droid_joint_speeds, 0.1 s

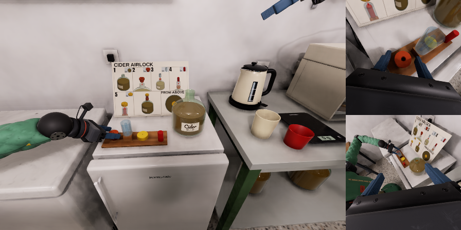R joints 79 59 -25 114 -59 89 0, 585 -287 476, 23 77 -60, 93 -35 -9, 110. L joints 72 75 -76 135 -116 42 25, 645 227 46, 56 -54 -63, -69 -72 0, 64. Torso joints 528. Base. Camera 148 -5 457, 83 -5 -55, -6 -100 0

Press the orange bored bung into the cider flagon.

[0.00, 0.00, 0.00, 0.00, 0.00, 0.00, 0.00, 0.00, 0.01, 0.00, 0.00, 0.00, 0.02, 0.00, -0.01, 0.42, 0.000, 0.000, 0.000, 0.00]
